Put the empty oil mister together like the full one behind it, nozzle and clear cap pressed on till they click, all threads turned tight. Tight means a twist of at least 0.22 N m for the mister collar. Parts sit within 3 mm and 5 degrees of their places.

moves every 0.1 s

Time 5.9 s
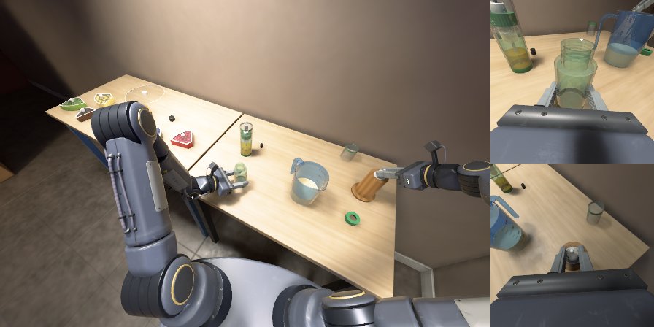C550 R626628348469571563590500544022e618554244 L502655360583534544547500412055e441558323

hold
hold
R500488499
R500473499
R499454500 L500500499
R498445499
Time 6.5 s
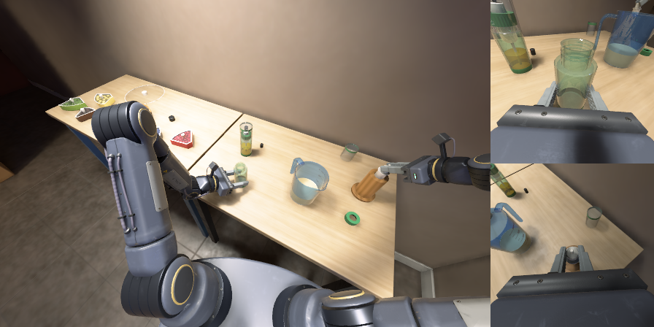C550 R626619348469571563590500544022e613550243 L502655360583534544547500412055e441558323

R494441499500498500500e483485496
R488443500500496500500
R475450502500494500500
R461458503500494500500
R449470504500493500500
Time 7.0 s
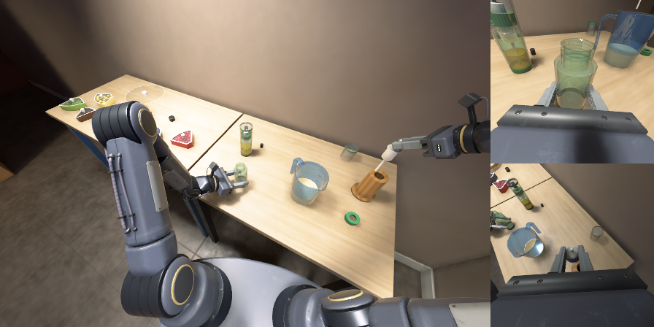C550 R616592349465571561587500550022e604543242 L502655360583534544547500412055e441558323

R443482504500493500500
R441492504500493501500
R441497504501494501500
R441501505501494500500e495497501
R439503505500493500500
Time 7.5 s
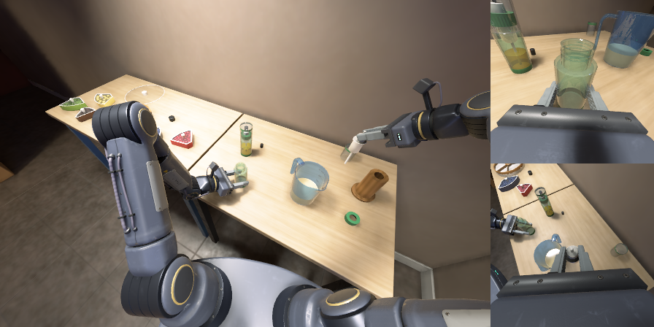C550 R587588351458571557580500560022e597538241 L502655360583534544547500412055e441558323

R441503504500493500500
R440503504500493500500
R440504504500494500500
R440504504500494500500
R440504504500493500500
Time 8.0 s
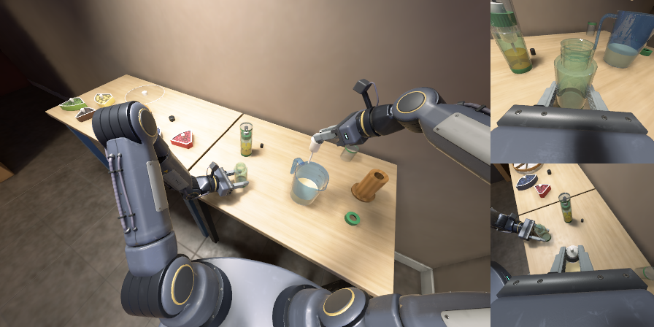C550 R556591354452571551573500569022e598539247 L502655360583534544547500412055e441558323

R441503504500493501500e506507528
R441503504501494501500e503508531
R442503504501494500500
R441504504500493500500
R440505505500493500500
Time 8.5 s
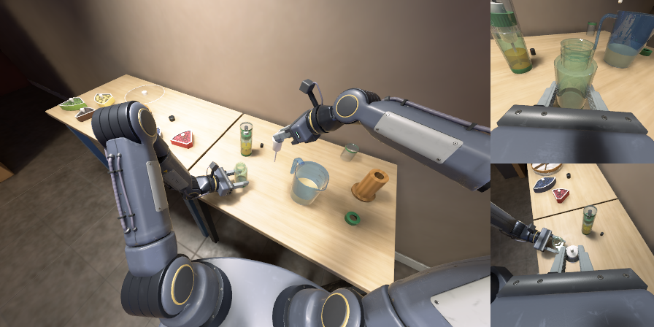C550 R526593357446571545564500577022e597542264 L502655360583534544547500412055e441558323

R440506504500494500500
R442507504501494500500
R450510503501494501500e476502530
R462514502500495501500e477500521
R478518500
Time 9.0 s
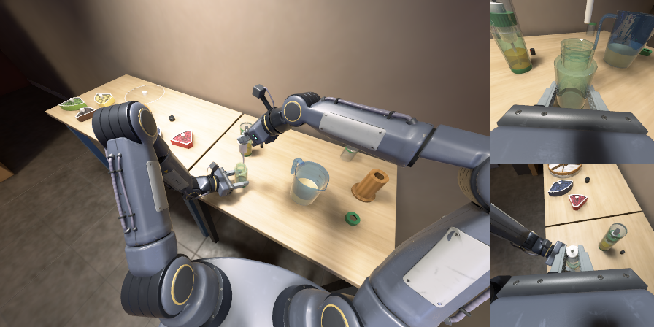C550 R499598359441571539555501583022e586543280 L502655360583534544547500412055e442558323

R493519499
R500513499
hold
R501500499
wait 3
R501499499
hold
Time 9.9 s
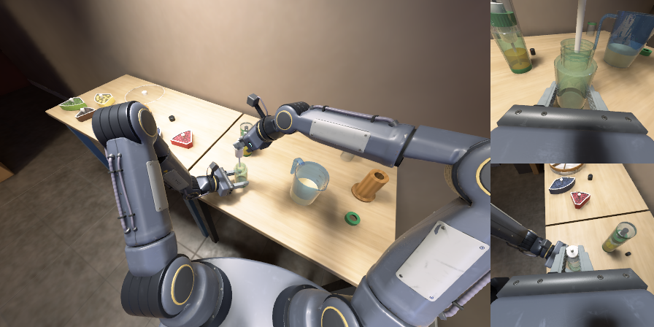C550 R497604359441571538555501584022e585544282 L502655360583534544547500412055e442558323

R501499498
hold
hold
hold
R500509500
R501521500
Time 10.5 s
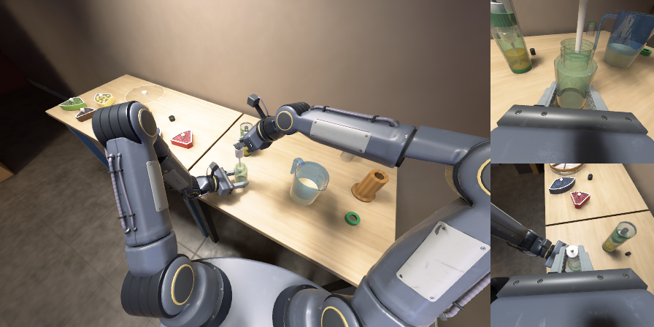C550 R497604359441571538555501584022e585544282 L502655360583534544547500412055e442558323

R500531500e494502508
R500536499e492503509
R500532499e495505511
R501527499e498507511
R501523499e499506510
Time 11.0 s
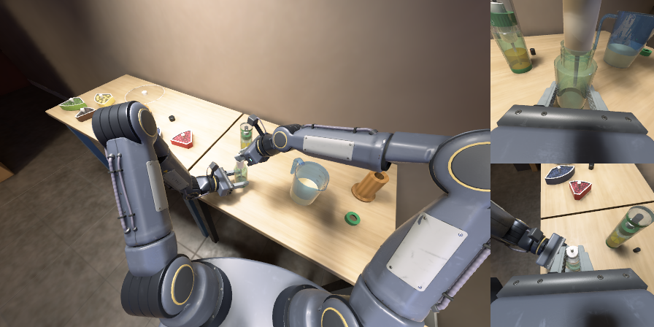C550 R497621359441571538555501584022e583546287 L502655360583534544547500412055e442558323

R500521499e498507510
R500517499e499506509
R499513499e499505507
R499507499e500503505
hold
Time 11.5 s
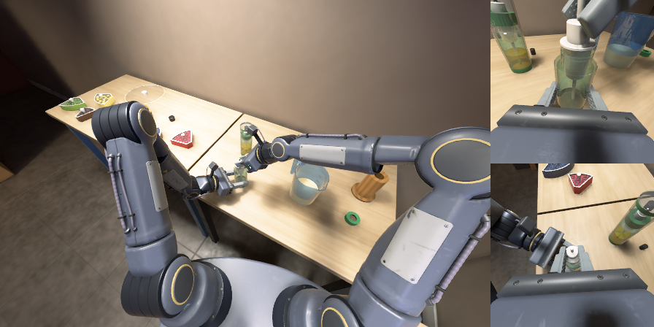C550 R497628359441571539555500583022e582548290 L502655360583534544547499412055e441558323

hold
hold
R500499499500500500500
hold
hold
hold
R500499499
hold
hold
hold
R500499499500500500523
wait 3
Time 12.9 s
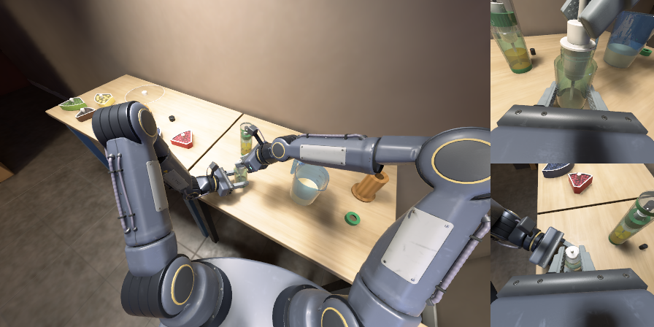C550 R497628359441571539555500583033e582548290 L502655360583534544547500412055e442558323

hold
R500500499
R500498499
R501491498500499499500
R504484497501497498500
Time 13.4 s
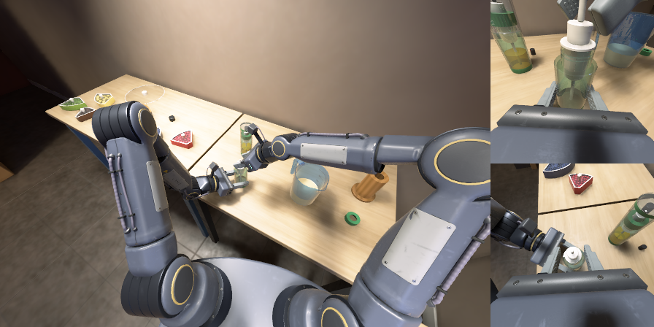C550 R498626359441571538554500584045e582548289 L502655360583534544547500412055e442558323

R516482492502492496500
R530484487502487494530
R540488482502484492500
R543491480503483492500
R546494479503482491500e529504478
